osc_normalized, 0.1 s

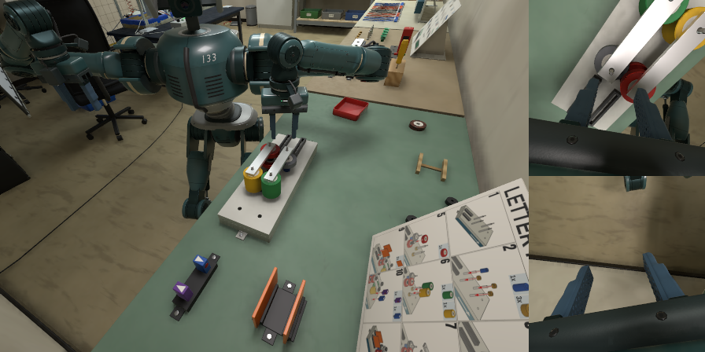R 289 -265 242, 0 1 -100, -1 100 1, 62. L 298 290 168, 2 0 -100, 9 -100 0, 44. Base. Camera 844 310 542, -71 -10 -70, -10 99 -5

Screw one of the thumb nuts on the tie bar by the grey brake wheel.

[0.000, 0.000, 0.000, 0.000, 0.000, 0.000, -0.12, -0.038, 0.122, -0.012, 0.002, 0.006, 0.198, 0.20, 0.000, 0.000, 0.000]
